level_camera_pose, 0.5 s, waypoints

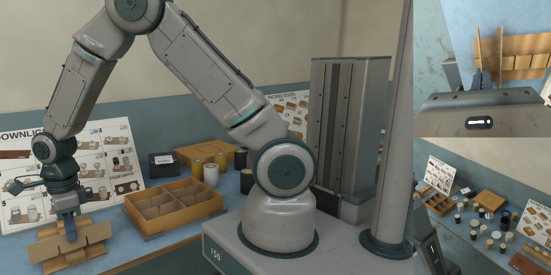R -333 399 595, 1 100 -1, -54 2 84, 2. Base. Camera 469, -1 27 96, 100 3 0
R417600399501600499446502584002 B500500500

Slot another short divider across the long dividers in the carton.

R429587410501600499471501596000
